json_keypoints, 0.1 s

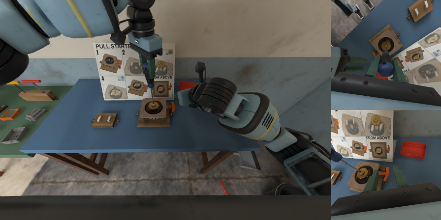R 560 -69 157, 73 29 -61, 36 -93 0, 40. L 566 60 254, 0 -1 -100, 76 65 -1, 33. Base. Head 0 50. Camera 202 0 474, 64 0 -76, 0 -100 0
{"right": {"points": [471.4, -103.3, 230.7, 548.7, -41.2, 156.8, 570.4, -96.7, 157.0]}, "left": {"points": [566.0, 61.0, 374.3, 586.0, 76.9, 254.1, 545.8, 42.3, 254.5]}, "base": [0.0, 0.0, 0.000], "head": [-0.001, 0.871]}

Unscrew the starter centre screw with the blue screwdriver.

{"right": {"points": [471.7, -103.2, 230.2, 549.0, -41.1, 156.2, 570.7, -96.6, 156.4]}, "left": {"points": [567.6, 61.0, 371.3, 574.8, 81.1, 251.1, 559.2, 40.0, 251.4]}, "base": [0.0, 0.2, 0.000]}
